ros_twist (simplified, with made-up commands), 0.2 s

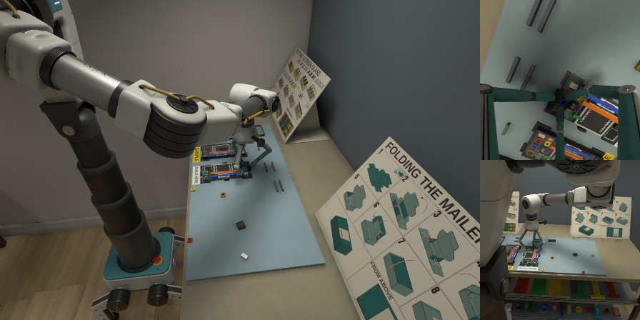R 513 -28 -2, 0 0 -100, -100 0 0, 20, tips 0 -17 167, 15 8 167, -14 8 168. Base. Camera 432 -774 633, 6 79 -61, 99 -11 -4

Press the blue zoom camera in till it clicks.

twist: {linear: {x: -0.005, y: -0.002, z: 0.039}, angular: {x: 0.00, y: 0.00, z: 0.00}}
gripper: {position: 0.017}
thumb: {thumb_x: 0.000, thumb_y: 0.014, thumb_z: 0.000}
index: {index_x: -0.010, index_y: -0.005, index_z: 0.000}
middle: {middle_x: 0.012, middle_y: -0.007, middle_z: 0.004}
cmd_vel: {linear: {x: 0.000, y: 0.000}, angular: {z: 0.00}}
